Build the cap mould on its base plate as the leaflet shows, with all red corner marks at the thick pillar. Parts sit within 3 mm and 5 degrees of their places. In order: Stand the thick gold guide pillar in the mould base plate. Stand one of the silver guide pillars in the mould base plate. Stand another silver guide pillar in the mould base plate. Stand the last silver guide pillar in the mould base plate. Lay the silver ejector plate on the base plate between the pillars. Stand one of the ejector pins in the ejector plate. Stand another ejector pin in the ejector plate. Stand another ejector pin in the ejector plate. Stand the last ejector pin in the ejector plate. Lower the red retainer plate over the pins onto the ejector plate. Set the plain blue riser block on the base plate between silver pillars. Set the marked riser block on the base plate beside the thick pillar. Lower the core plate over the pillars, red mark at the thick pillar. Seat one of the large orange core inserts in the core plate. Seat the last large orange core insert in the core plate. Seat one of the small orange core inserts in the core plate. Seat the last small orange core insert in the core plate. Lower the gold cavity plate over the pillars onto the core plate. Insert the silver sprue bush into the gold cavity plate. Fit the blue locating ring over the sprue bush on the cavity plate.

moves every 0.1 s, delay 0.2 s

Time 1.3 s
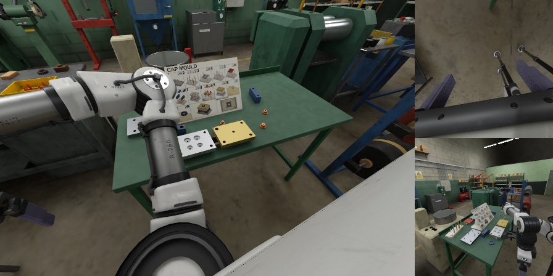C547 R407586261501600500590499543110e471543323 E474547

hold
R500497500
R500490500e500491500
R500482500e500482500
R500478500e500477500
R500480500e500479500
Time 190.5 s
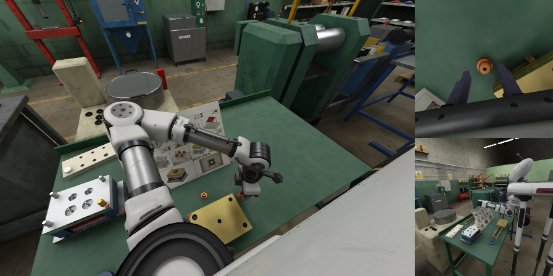C547 R537642305501600500500500400048e450564320 E474547

R500506500500500500460
hold
R500500500500500500462
hold
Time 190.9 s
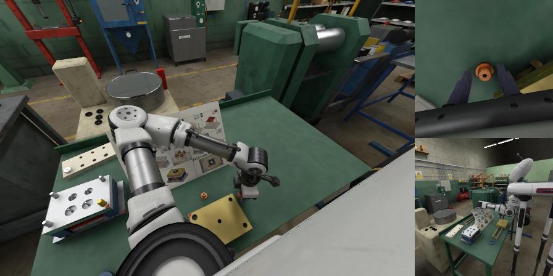C547 R537647305501600499500499400024e451566321 E474547

hold
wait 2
R499488500e499488497
R497474499e495482494
R490461498e486479487
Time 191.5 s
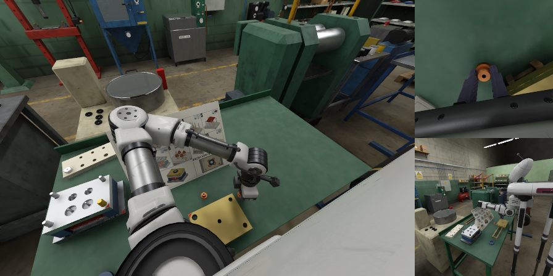C547 R537646305500600499500499400022e450564320 E474547

R482454497e475477479
R474452497e469478471
R470452497e464481466
R467454496e462483461
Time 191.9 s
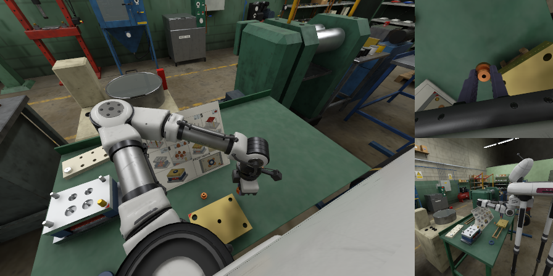C547 R530627304501600500500500400022e441555312 E474547

R464457495
R459461495
R455466495
R451473494
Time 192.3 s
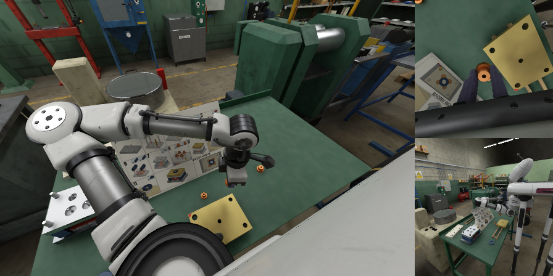C547 R515609303501600500500500400022e425551295 E474547

R448479494
R445487494e469520437
R443494494e474512426
R442498493500500500500e482504418
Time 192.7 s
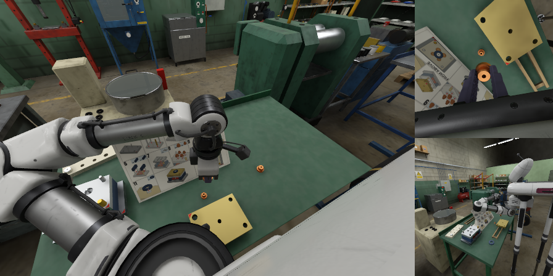C547 R497600301501600500500500400022e410558271 E474547

R442499493e490501419
R442500493e498499424
R442501493e505496429
R442501493e509498438
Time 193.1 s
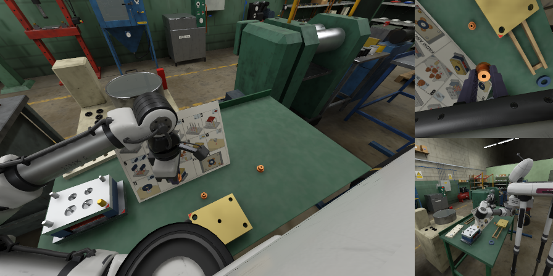C547 R474599299501600500500500400022e405559238 E474547

R443500493e512497448
R443501494e512498456
R442503494e512499465
R442505493e513494470
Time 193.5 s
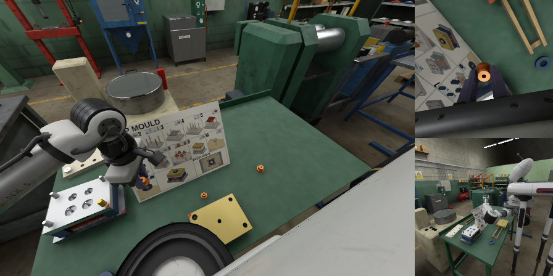C547 R450600296501600500500500400022e410558215 E474547

R443507493e510499476
R443510494e506506483
R445515494e502515489
R449520495e500517493
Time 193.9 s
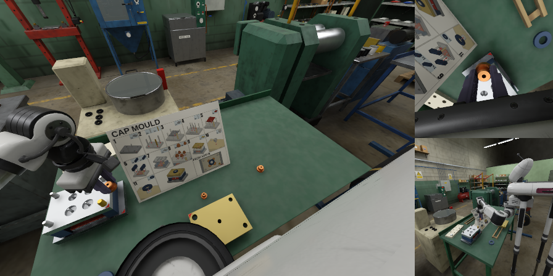C547 R426602294501600500500500400022e413559205 E474547

R456524495e499517497
R469527497e499516497
R482526499e499514498
R493517500e499508501
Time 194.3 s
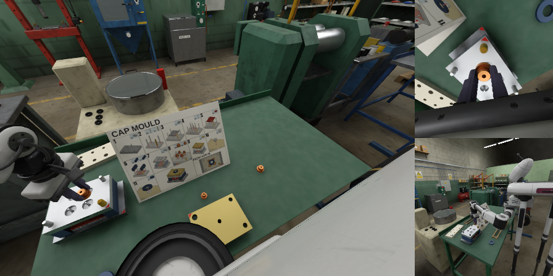C547 R407610292501600500500500400022e413566202 E474547

R498507500e500501500
hold
hold
R501505500
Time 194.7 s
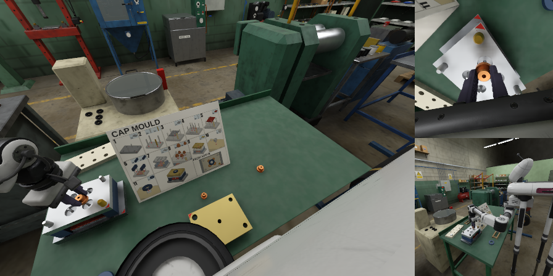C547 R404616292501600501500501400022e413567202 E474547

R501510499
R501512499
R500511499
R500510500
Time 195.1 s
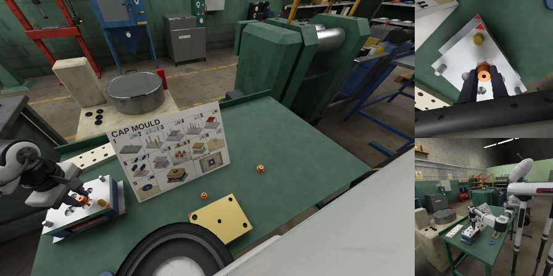C547 R404619291501600501500501400022e413569202 E474547

R500510500
R500510500
R500510501
R500506501
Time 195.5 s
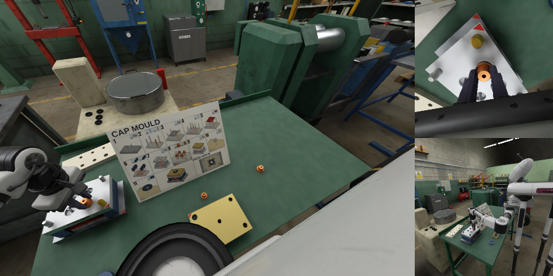C547 R404623291501600501500501400022e413572201 E474547

R500503501
hold
hold
R500503501500500500513
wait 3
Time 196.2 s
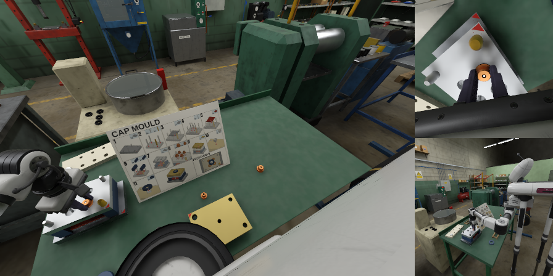C547 R404625291500600501500501400022e413573202 E474547

hold
hold
hold
hold
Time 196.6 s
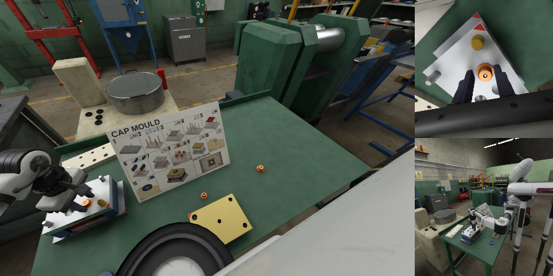C547 R404625292500600501500501400035e413573202 E474547

R500491499500500499513
R502479500
R507473502501501500500e501485500
R516476505500502500500e500483502
R530483509500503500500
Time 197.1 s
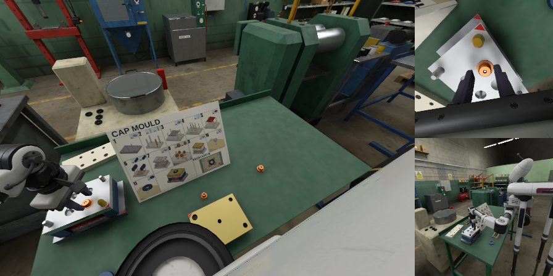C547 R405618292501600501499501400035e413569202 E474547

R542488514500504500500
R549494516500505500500e493492516
R552498516500505500500e492491522
R554500517500505500500e490493526
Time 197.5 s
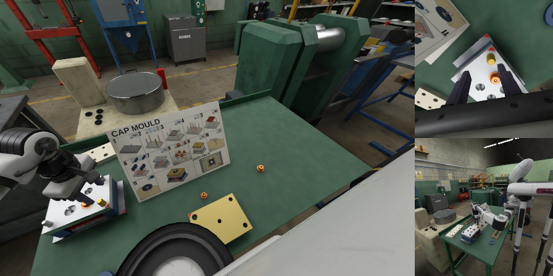C547 R421612296500600501494501400048e412565207 E474547

R555500517500505499500e490492533
R555500517500505499500e490491537
R556500517500505500500e491489544
R556500518500505500500e492488549
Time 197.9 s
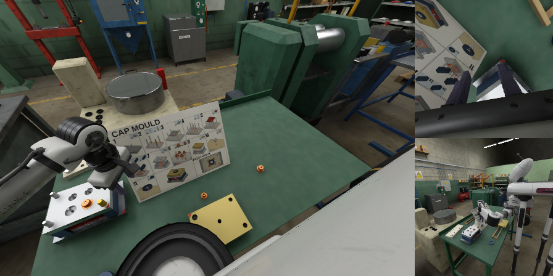C547 R444613303500600501487501401048e408561220 E474547

R555500518500505499500e496487554
R555500517500505499500e500486558
R556500517500505500500e504486563
R556500517500505500500e510486566
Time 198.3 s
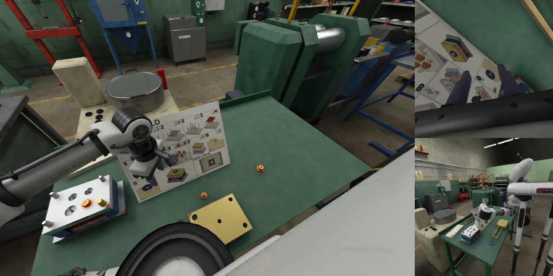C547 R470613310500600500479500402048e406555243 E474547

R556500518500504499500e515487565
R555499518501504499500e521488564
R555499517501505500500e527488564
R556500517500505500500e531489562
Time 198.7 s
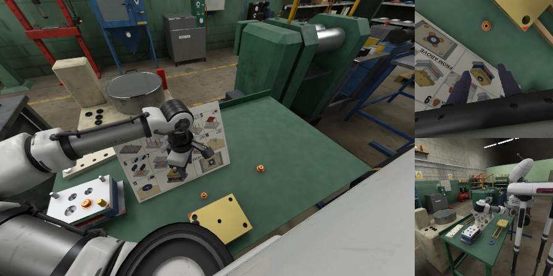C547 R493612317500600501472501404048e413549270 E474547

R556500517500505499500e536494559
R555501518500505499500e537511559
R555503517501505500500e541514557
R555507517501505500500e546509551
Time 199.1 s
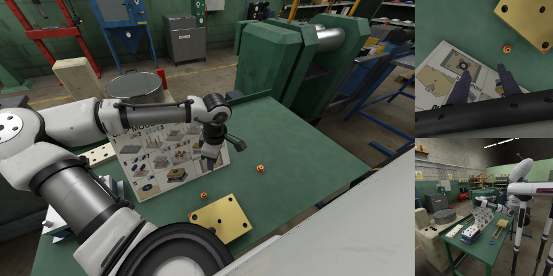C547 R513612323500600500466500406048e428547296 E474547

R554510517501505500500e547503543
R553515516500505499500e548505537
R552519516500505499500
R549523515500505500500
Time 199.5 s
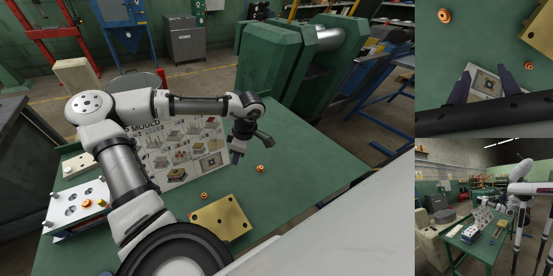C547 R536617330500600500460500409048e448551315 E474547

R546527515501505500500
R542532514501505499500e542516520
R538535513501504499500
R526532509501503500500
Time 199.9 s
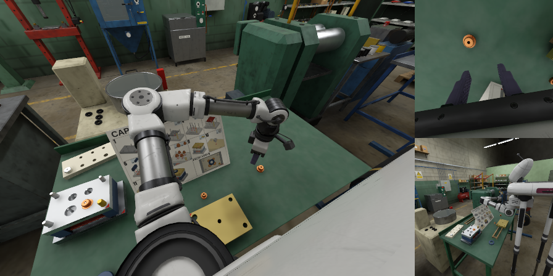C547 R558629336500600500452500412048e467557326 E474547

R515527505
R505516503500501499500
hold
hold
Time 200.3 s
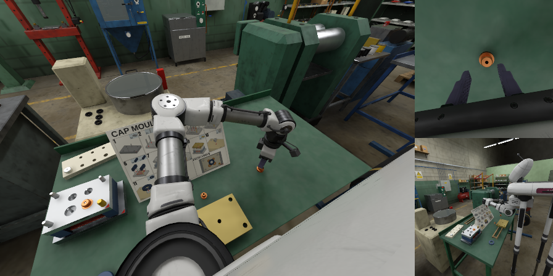C547 R564638338500600500451500413048e476564329 E474547

R500500500
R500501499
R501506495
R501512491
R501517492
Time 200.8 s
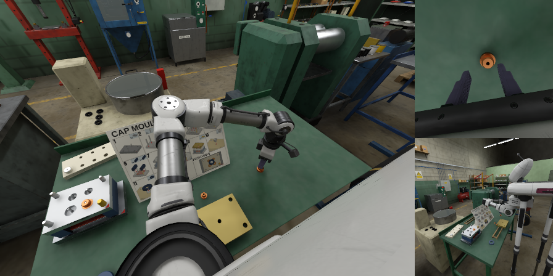C547 R564639337500600500450500413048e476564330 E474547

R500518496499500500460e502506501
R500513499499500500460e503503501
R500506500500500500460e503503501
Re500501500
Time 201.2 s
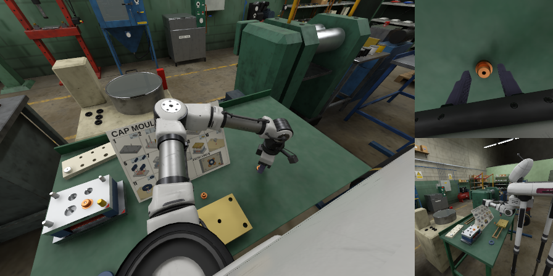C547 R564645335500600499451500413048e476567330 E474547

hold
R500499500500500500465
hold
hold
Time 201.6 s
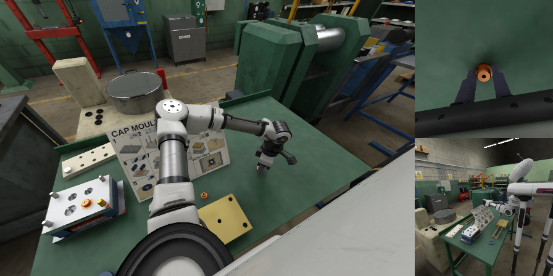C547 R564646335500600500450500413022e477567330 E474547

hold
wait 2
R499487500
R497474499
R490460497
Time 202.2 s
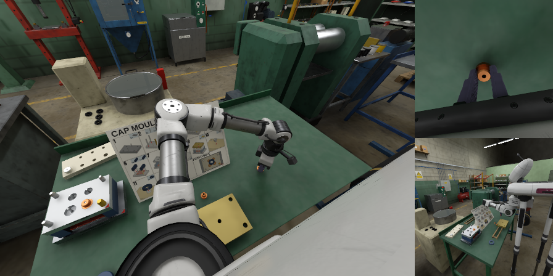C547 R564643335500600500450500413022e476566330 E474547

R482453494e478472490
R474450493e473469486
R470451491e471474484
R468453490e468477481
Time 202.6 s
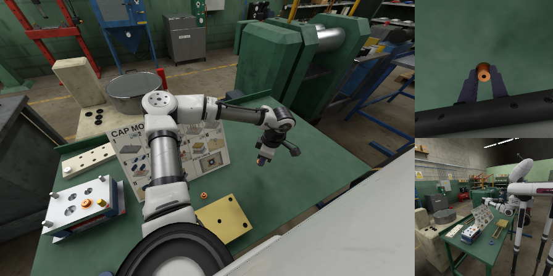C547 R556624332500600500450500413022e468556326 E474547

R468453490e468478479
R467453490e469478477
R465454489e468483476
R462458489e466486473
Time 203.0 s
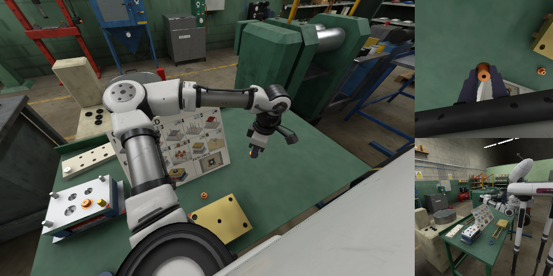C547 R544607329500600500450500413022e454547318 E474547

R458464488e464490470
R453470486e460496466
R449477485e458502463
R446485484e457509460
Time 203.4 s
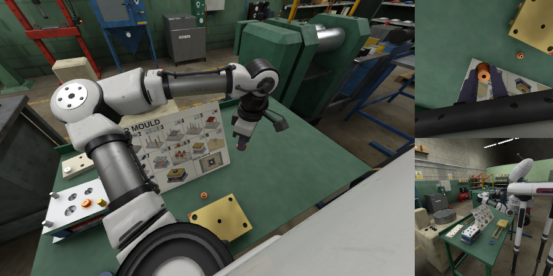C547 R527591324500600501450501413022e439543305 E474547

R445492484e458515457
R444497484499500500500e460520454
R443499484e463513445
R443500484e468504436
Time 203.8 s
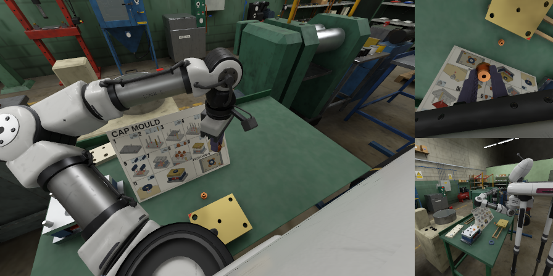C547 R504587318500600501450501413022e421548287 E474547

R443500483e474497428
R444500483e480503431
R444500483e487503432
R444500484e493500431
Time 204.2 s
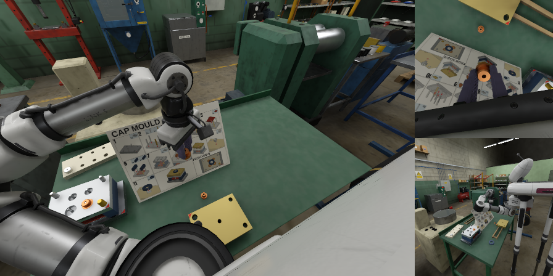C547 R478587310500600500450500413022e409550260 E474547

R443499484e500497433
R444499483e506495437
R444500483e507501444
R444502483e511498449
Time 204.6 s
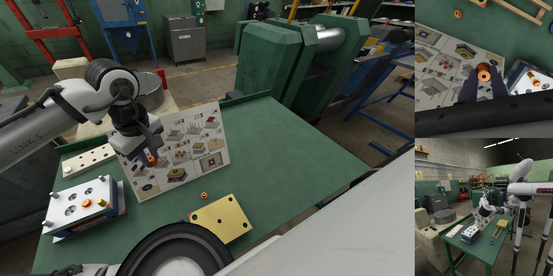C547 R457587304500600500450500413022e408550232 E474547

R444504484e511501457
R445507484e514496461
R446510484e511503467
R446515484e506513475
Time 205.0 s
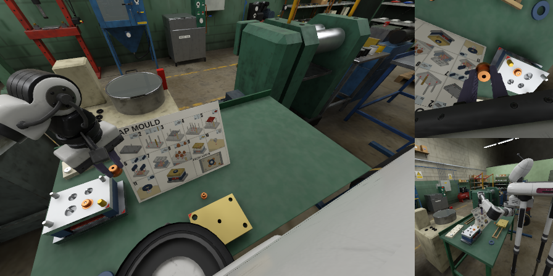C547 R434589298501600500450500413022e413550212 E474547

R447519485e506511479
R449524485e508503482
R452527485e505508486
R455531486e501517489
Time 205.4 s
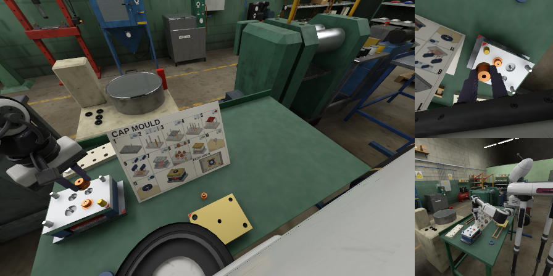C547 R412597292501600500450500413022e416553203 E474547

R459535488e498522494
R470534492e498519496
R482530496
R492518499
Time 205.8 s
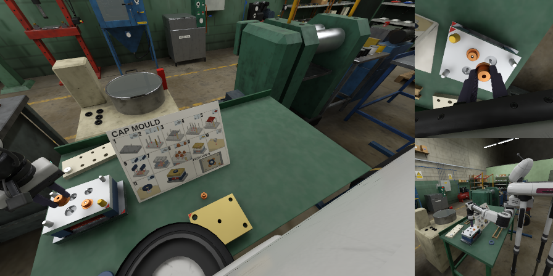C547 R395610287501600500450501413022e416561199 E474547

hold
hold
hold
R501500501
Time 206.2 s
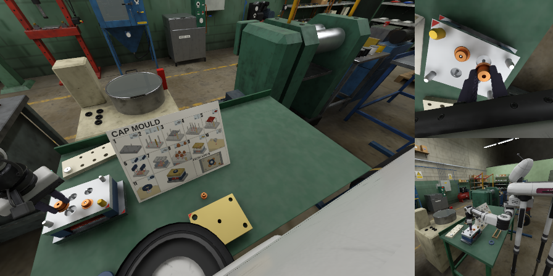C547 R393615286500600500450500413022e415563199 E474547

hold
hold
R501500500
hold
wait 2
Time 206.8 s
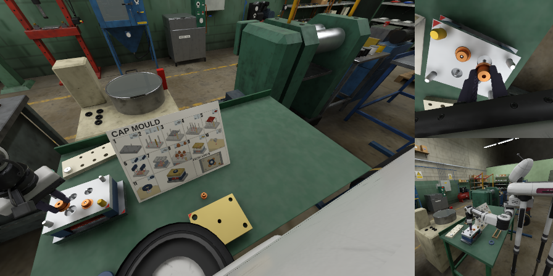C547 R393615287500600500450500413022e415563199 E474547

R500506500
R500512499
R501514499
R500512499
R500511500
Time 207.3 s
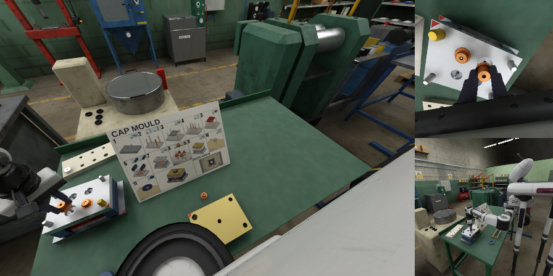C547 R393618286500600500450500413022e415566199 E474547

R500511500e500503499
R500511501e500502499
R500510500
R501507501
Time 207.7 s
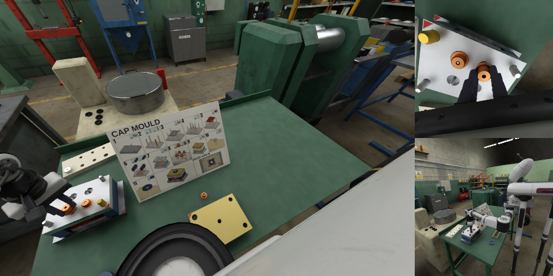C547 R393624286500600500450500413022e415568199 E474547

hold
hold
R500503500500501500514
hold
R500503500500500500500
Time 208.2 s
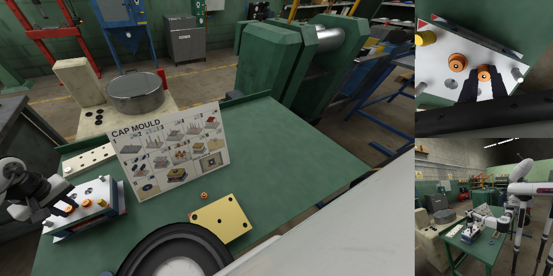C547 R393625287500600501450501413022e415568199 E474547

hold
hold
hold
hold
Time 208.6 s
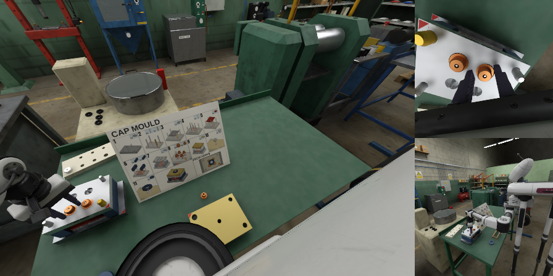C547 R393625287500600501450501413035e415568198 E474547

hold
R500490500500500500507
R502476500
R508467502499502500500e501482502
R517468504498505499500e500480505
R530471508497509498500e498481510
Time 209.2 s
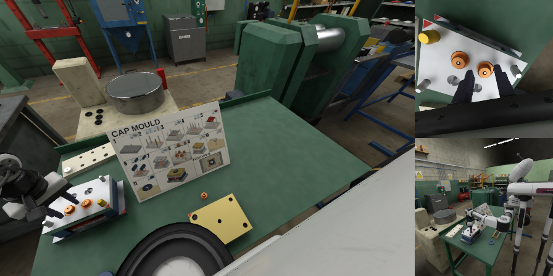C547 R394618287500600501450501413038e415564199 E474547

R541476511496511497500e497482513
R549482513495513497500e494486519
R553487514495514497500e493487521
R554491515495514496500e492487526
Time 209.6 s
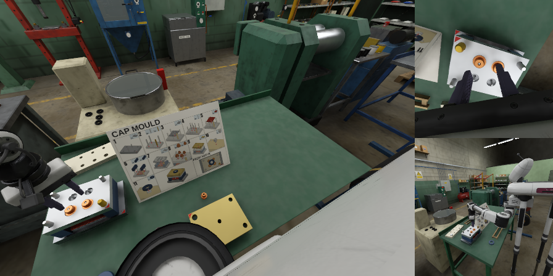C547 R411606290502600494437497422042e414557204 E474547

R555494515495513496500e491489531
R556497515495513496500e490491535
R556499515495513497500e490492540
R556500515495513497500e492490545
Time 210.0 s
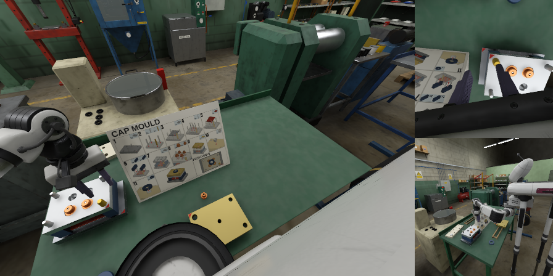C547 R431604295505599488424495435042e411552216 E474547

R556500515495513496500e494491549
R555501515495513496500e496492553
R555503515495513496500e499494558
R555507515495514497500e502496562
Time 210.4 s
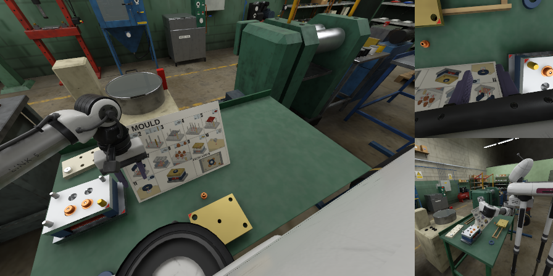C547 R454603301505598479413494451042e408548237 E474547

R553513514495514497500e506501564
R550521513495514496500e509507563
R546529512495514496500e512513562
R540536511495514496500e513518557
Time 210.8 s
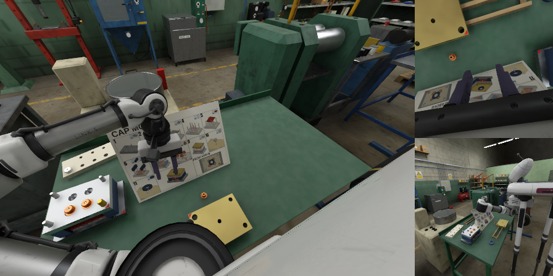C547 R479609307504595469404495472042e411548263 E474547

R535540509496513497500
R530544506496512497500
R526546502497511497500e515529538
R518540498498508498500e512523526
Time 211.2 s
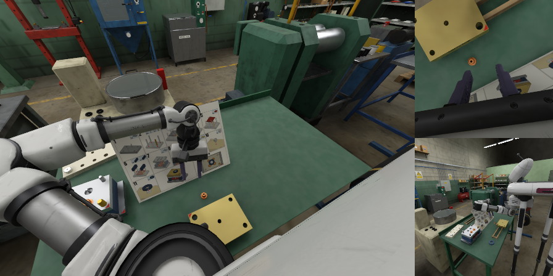C547 R493623310501593463401497490042e417558286 E474547

R510530495499504499500e505517513
R504516496
R501506498
hold
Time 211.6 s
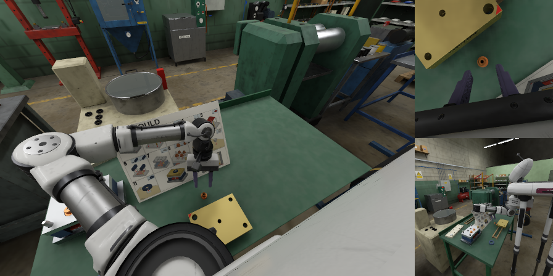C547 R499639309500591459400500499042e421566293 E474547

hold
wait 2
R499499500
hold
hold
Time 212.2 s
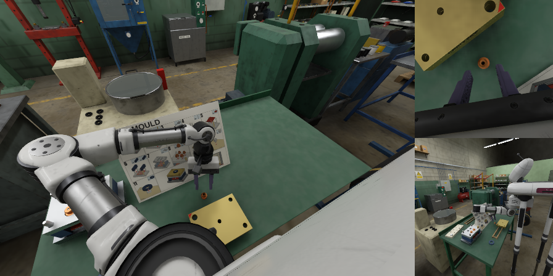C547 R499639309500591460400500499042e420566293 E474547

hold
R500505493
R500510486
R500515485
